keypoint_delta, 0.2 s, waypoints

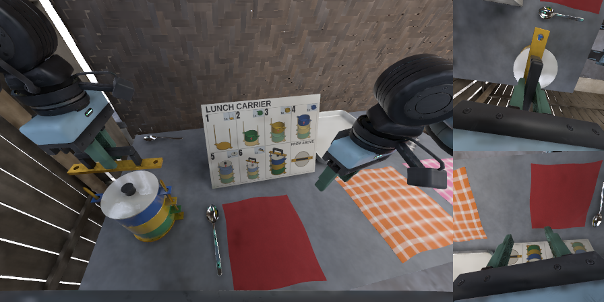R 244 293 192, 0 100 1, -94 0 -34, 61. L -235 232 204, 1 100 1, 9 1 -100, 15. Base. Head 0 46. Camera 1306, 0 72 70, 100 0 0

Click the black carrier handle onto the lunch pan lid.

R500500500 L503507484499500513501500483 B500500500
